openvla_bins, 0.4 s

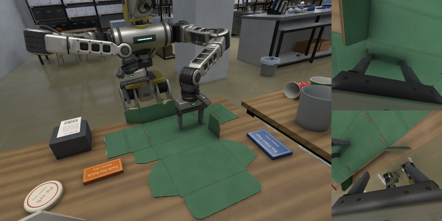R -113 -55 791, 26 89 37, -96 22 15, 100. L 103 57 737, 8 86 51, -93 24 -27, 80. Base. Camera 448, -8 -86 -51

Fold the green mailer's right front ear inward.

104 149 138 120 62 122 39 128 128 128 128 128 128 185 128 128 128
